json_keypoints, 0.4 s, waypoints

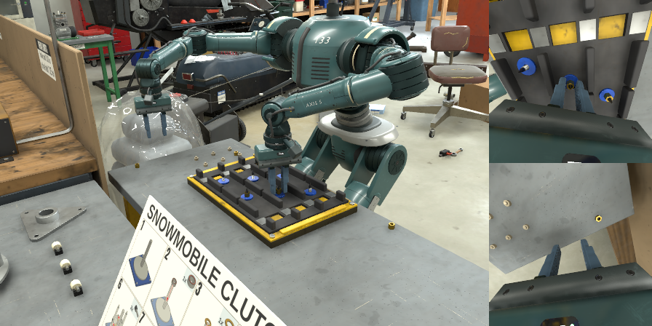R 538 -262 101, 0 0 -100, 97 -24 0, 39. L 403 220 51, 0 0 -100, 94 -34 0, 19. Base. Camera 1019 1070 585, -48 -78 -40, -84 54 -5
{"right": {"points": [538.2, -261.7, 221.2, 509.7, -254.5, 101.1, 567.2, -268.8, 101.2]}, "left": {"points": [403.7, 220.4, 170.8, 421.8, 213.8, 50.8, 385.0, 226.9, 50.9]}, "base": [0.0, 0.0, 0.000]}

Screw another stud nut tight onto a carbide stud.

{"right": {"points": [538.1, -261.6, 221.1, 509.6, -254.4, 101.1, 567.1, -268.7, 101.2]}, "left": {"points": [403.5, 220.3, 171.0, 419.7, 230.7, 51.0, 386.9, 209.5, 51.1]}, "base": [0.1, 0.1, 0.000]}
